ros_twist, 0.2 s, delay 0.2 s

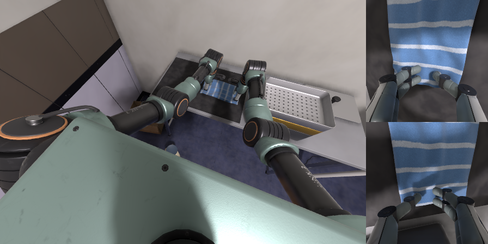R 688 -98 824, 18 0 -98, 98 0 18, 22, tips 0 -20 145, 12 19 147, -12 19 147. L 703 87 826, 24 0 -97, -97 0 -24, 22, tips 0 20 145, 12 -20 147, -12 -19 147. Base. Camera 113 24 1427, 42 17 -89, 37 -93 0

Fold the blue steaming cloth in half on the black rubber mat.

right_twist: {linear: {x: -0.017, y: -0.002, z: -0.001}, angular: {x: 0.02, y: 0.08, z: 0.00}}
right_gripper: {position: 0.027}
right_thumb: {thumb_x: 0.000, thumb_y: 0.000, thumb_z: 0.000}
right_index: {index_x: 0.000, index_y: 0.000, index_z: 0.000}
right_middle: {middle_x: 0.000, middle_y: 0.000, middle_z: 0.000}
left_twist: {linear: {x: -0.002, y: -0.006, z: 0.000}, angular: {x: -0.02, y: 0.05, z: 0.04}}
left_gripper: {position: 0.024}
left_thumb: {thumb_x: 0.000, thumb_y: 0.000, thumb_z: 0.000}
left_index: {index_x: 0.000, index_y: 0.000, index_z: 0.000}
left_middle: {middle_x: 0.000, middle_y: 0.000, middle_z: 0.000}
cmd_vel: {linear: {x: 0.000, y: 0.000}, angular: {z: 0.00}}
